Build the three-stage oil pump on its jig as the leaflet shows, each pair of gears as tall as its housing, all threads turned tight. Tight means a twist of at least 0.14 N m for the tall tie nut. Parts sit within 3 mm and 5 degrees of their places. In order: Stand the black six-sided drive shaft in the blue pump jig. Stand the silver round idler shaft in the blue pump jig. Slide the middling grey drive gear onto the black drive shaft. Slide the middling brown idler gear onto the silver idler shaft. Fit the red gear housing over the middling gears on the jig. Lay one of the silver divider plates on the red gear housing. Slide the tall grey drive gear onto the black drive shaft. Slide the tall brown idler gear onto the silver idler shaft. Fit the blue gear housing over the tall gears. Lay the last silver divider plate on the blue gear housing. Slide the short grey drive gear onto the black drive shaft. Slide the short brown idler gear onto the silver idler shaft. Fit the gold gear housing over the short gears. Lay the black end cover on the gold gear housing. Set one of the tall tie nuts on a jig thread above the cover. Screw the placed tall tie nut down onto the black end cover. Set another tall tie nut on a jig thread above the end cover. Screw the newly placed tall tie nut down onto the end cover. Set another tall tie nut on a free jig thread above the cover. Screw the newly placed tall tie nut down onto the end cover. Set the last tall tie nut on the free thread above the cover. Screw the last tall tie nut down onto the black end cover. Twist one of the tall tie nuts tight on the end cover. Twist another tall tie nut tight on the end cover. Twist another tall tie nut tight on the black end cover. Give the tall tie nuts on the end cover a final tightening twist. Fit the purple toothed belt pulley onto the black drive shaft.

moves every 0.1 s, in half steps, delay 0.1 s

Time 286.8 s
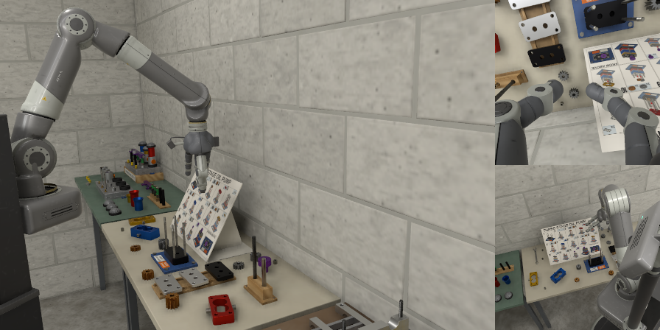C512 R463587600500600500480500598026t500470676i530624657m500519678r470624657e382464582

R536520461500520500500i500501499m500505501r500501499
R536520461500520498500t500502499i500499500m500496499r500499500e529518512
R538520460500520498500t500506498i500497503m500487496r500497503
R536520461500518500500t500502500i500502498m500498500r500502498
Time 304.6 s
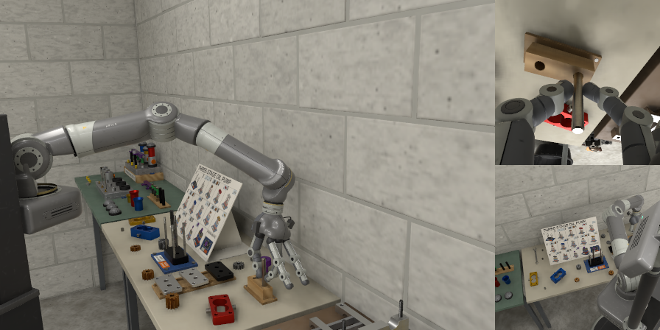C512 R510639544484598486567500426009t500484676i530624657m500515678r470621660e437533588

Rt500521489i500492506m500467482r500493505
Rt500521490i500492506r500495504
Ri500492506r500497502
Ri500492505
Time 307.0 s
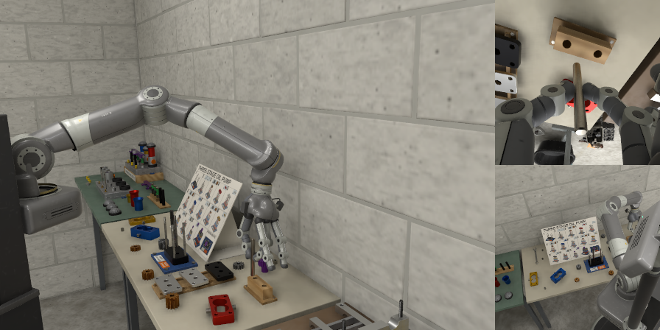C512 R502626549484598486566500425006t500485675i530595676m500514677r470603673e430521596

R453446546498532499500
R450444549498536500500
R448442549499536502500
R446442550499536502500
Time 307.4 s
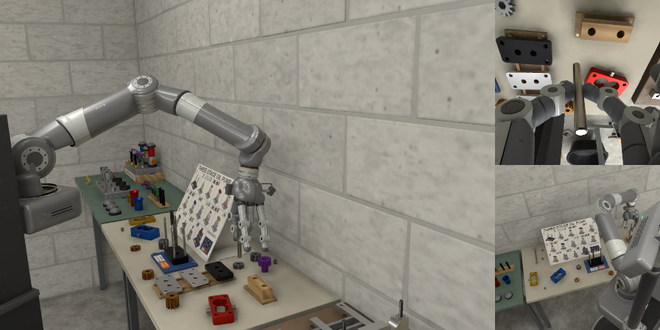C512 R492614559482598490545499411006t500485675i530595676m500514677r470603673e422513604

R446446552498538500500
R446452552498538500500e449476539
R446464552499538502500
R446476552500536502500
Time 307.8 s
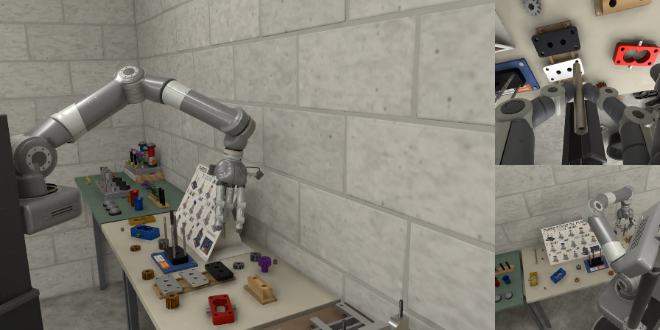C512 R480603570480598494517497402006t500485675i530595676m500514677r470603673e410505613

R446486552500536502500
R446492550499538502500
R448494551499538502500
R448496551499536502500e453506538
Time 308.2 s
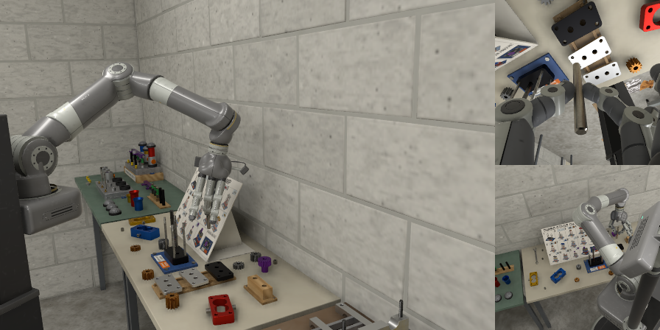C512 R468600582479598499488497401006t500485675i530595676m500514677r470603673e398502621

R446496550499536502500
R446496550499536502500
R446496552500536502500
R448496549500536502500
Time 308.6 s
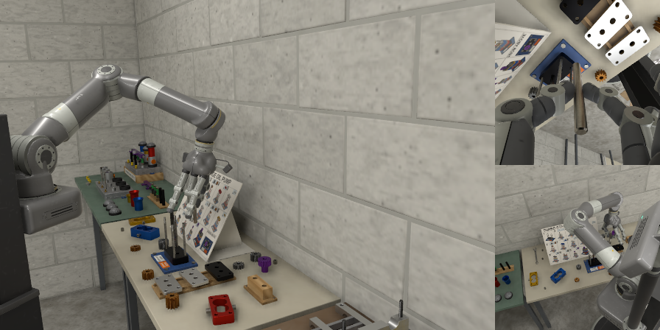C512 R456599593479598504461496408006t500485675i530595676m500514677r470603673e386503629

R448494549499536502500
R448496549499536502500
R451506546500534502500e445524529
R458518541500528502500
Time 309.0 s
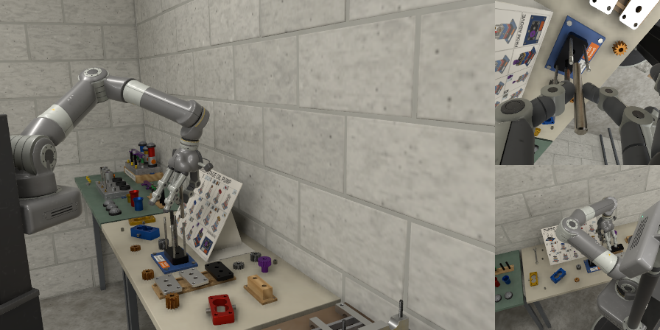C512 R445599603480598509439495421006t500485675i530595676m500514677r470603673e372505636

R470540530500520502500
R480564519500514502500
R490586509500508502500
R499596502
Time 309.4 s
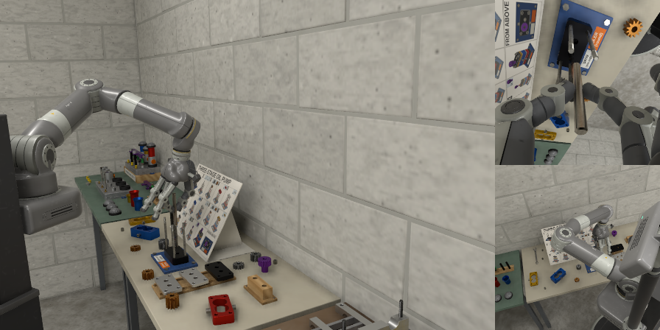C512 R438610611481597513426494433006t500485675i530595676m500514677r470603673e365514643

R500592498
R500580498e514562515
R500546498t500520491m500466482
R500512500
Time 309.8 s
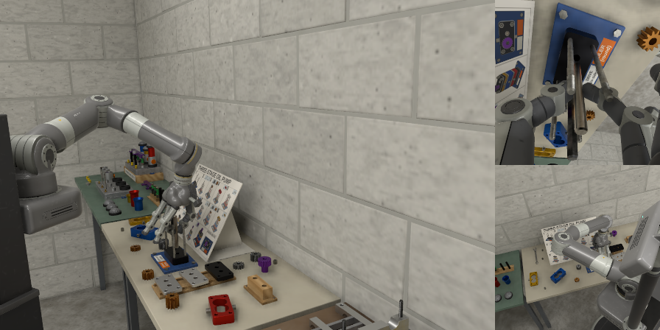C512 R438629611480597513426494433006t500485675i530595676m500514677r470603673e369528646

hold
hold
hold
hold
R500506500
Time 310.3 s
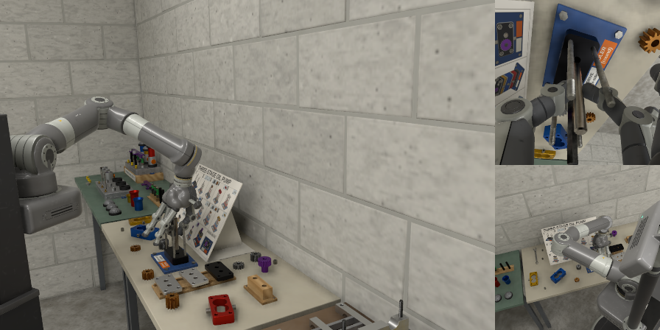C512 R438630611481597513426494433006t500485675i530595676m500514677r470603673e369530647

R500514500
R502516500
R501514498
R500512498500500498500
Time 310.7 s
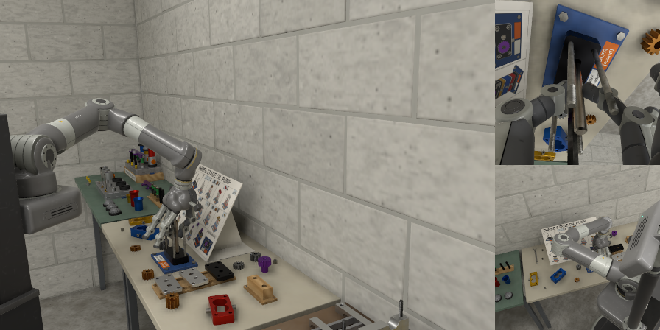C512 R438632611481597513426494433006t500485675i530595676m500514677r470603673e370531647

R500508500
R500504500
hold
R500500500
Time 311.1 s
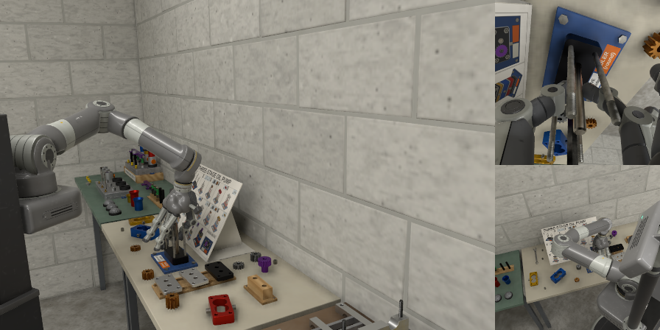C512 R438634611482597513426495433006t500485675i530595676m500514677r470603673e370533647

hold
hold
R500504500
R500510500
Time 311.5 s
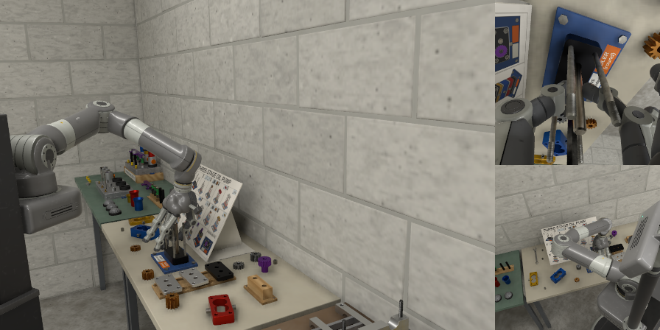C512 R438634611482597513426495433006t500485675i530595676m500514677r470603673e370533647

R500512500
R500510500
R500506500
hold
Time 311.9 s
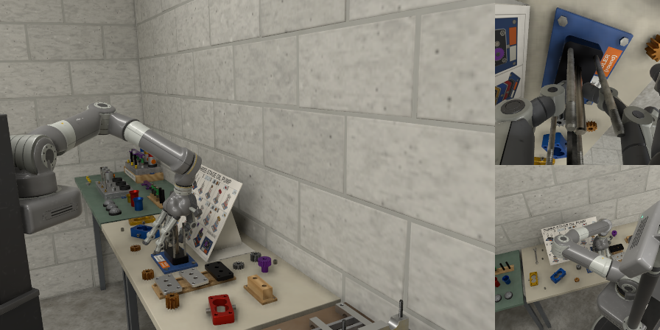C512 R438637611481597513426494433006t500485675i530595676m500514677r470603673e370535648

hold
Rt500515493m500474487r500504498
Rt500505498m500491497r500501499
Rt500499500m500501500r500499500
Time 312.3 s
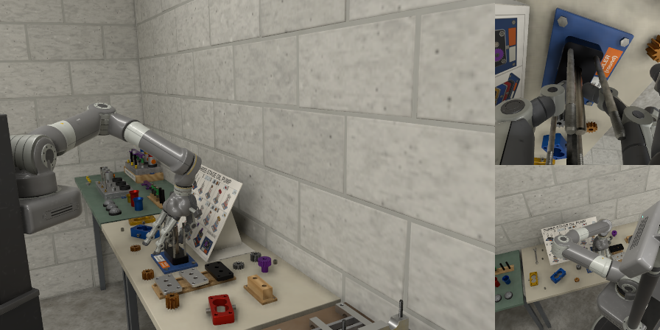C512 R438637611482597513426495433006t500485675i530595676m500514678r470604673e370535648

Rt500498500m500502500r500499501
Rt500497500m500503500
Rt500496500m500503500
Rt500494500i500514493m500504500r500510493
Ri500520489r500515489
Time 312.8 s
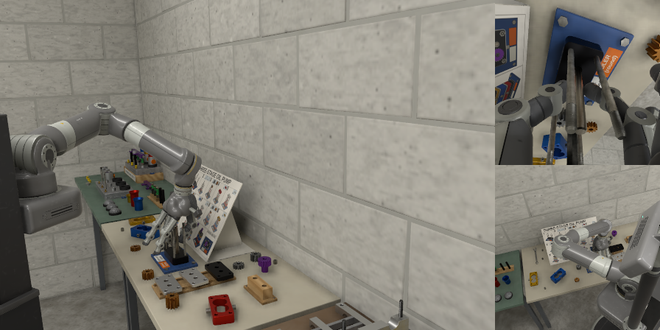C512 R438637611482597513426495433014t500482676i530595676m500518678r470604673e370535648

Ri500522486r500514490
Ri500515489r500511491
Ri500510492r500508494
Ri500506495
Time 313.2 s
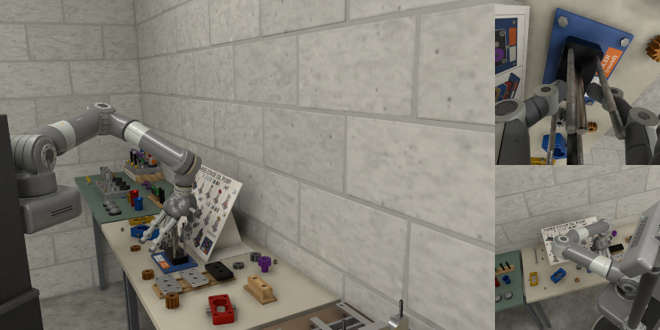C512 R438637611482597513426495433021t500477676i530618663m500521678r470620661e370535648

Rr500504496
Ri500502498
hold
hold
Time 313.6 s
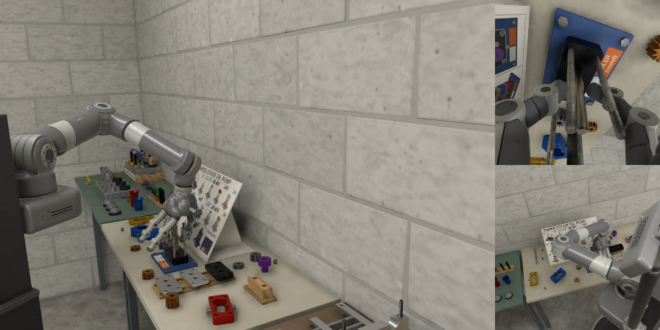C512 R438637611482597513426495433021t500477676i530624658m500521678r470624658e370535648

hold
hold
hold
hold
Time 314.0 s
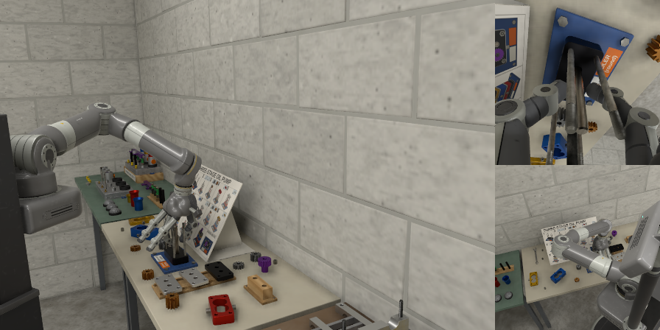C512 R438637611482597513426495433021t500477676i530624657m500521678r470624657e370535648

R500478498498498500500t500492500m500508500
R498454499t500495500m500504500
R495442497500496500500t500488500m500511500
R496438493498492499500t500490500m500510500
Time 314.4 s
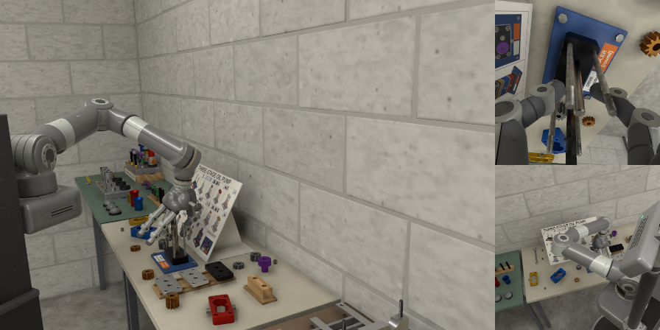C512 R437630610482598512426494432031t500472676i530624657m500526678r470624657e369531647

R497442488496486499500m500508500e482462494
R497450486496480499500
R498458482497472497500
R499464480497468497500
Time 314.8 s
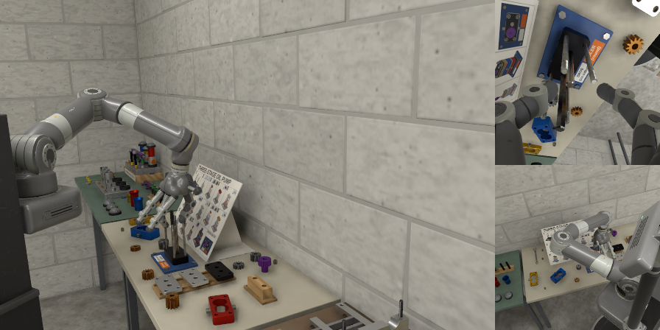C512 R437618608482598507436494424049t500463676i530624657m500535678r470624657e365522646

R501468477495464497500
R501470477495462495500
R501470477497464495500
R501468477497464495500
